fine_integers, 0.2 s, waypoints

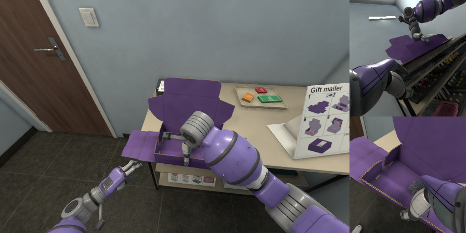R 410 -18 859, -36 2 -93, 93 -5 -36, 67, tips 15 21 124, 21 105 125, 2 101 128, -12 107 122. L 374 203 752, 61 -46 -64, -52 38 -77, 42, tips 15 -35 124, 21 -96 125, 4 -88 121, -10 -38 59. Base. Camera 147 7 1359, 70 6 -71, 9 -100 0
41000,-1807,85908,-20672,-19614,3668,6697,1523,2106,12428,2100,10487,12451,238,10119,12793,-1221,10685,12173,37447,20263,75158,-11450,22762,-10651,4218,1500,-3498,12403,2120,-9611,12538,402,-8820,12148,-1001,-3794,5911,0,0,0

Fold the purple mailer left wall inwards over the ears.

40504,-1813,84944,-20382,-19359,4083,6688,1482,2281,12413,2093,10640,12431,226,10295,12893,-1213,10606,12168,38443,20349,78158,-11178,23265,-10363,4378,1500,-3584,12392,2115,-9609,12537,402,-9268,12398,-995,-3760,5876,22,5,-3
